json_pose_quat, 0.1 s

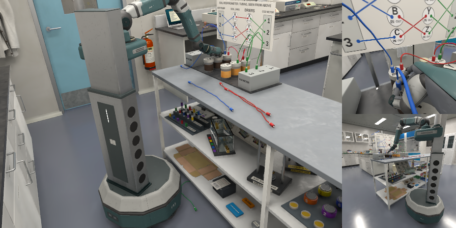R 731 -216 898, 66 30 -69, 44 -90 3, 8, tips 21 31 105, 19 64 107, 6 44 67. Base. Camera -1040 -1136 1437, 71 55 -44, 58 -81 -8
{"arm": {"position": [0.731, -0.216, 0.898], "rotation": [0.076, -0.894, -0.211, -0.389], "gripper": 0.008, "thumb": [0.021, 0.031, 0.105], "index": [0.019, 0.064, 0.107], "middle": [0.006, 0.044, 0.067]}, "base": [0.000, 0.000, 0.000]}

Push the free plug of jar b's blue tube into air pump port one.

{"arm": {"position": [0.724, -0.220, 0.906], "rotation": [0.075, -0.895, -0.207, -0.389], "gripper": 0.009, "thumb": [0.018, 0.029, 0.106], "index": [0.018, 0.064, 0.107], "middle": [0.006, 0.044, 0.073]}}
